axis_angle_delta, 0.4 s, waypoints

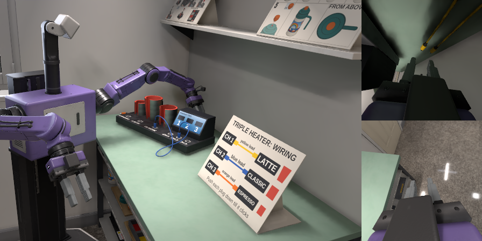R 658 -328 190, 68 -11 -73, -16 -99 0, 30. L 307 797 85, 63 -11 -77, 17 99 0, 33. Base. Camera 1308 -805 688, -55 77 -32, 80 60 6

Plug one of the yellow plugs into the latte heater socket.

right position: 0.0 0.0 0.0
left position: 2.8 -0.2 -6.9; rotation: -0.01 -0.01 1.00 4.5
base: 0.0 0.0 0.0
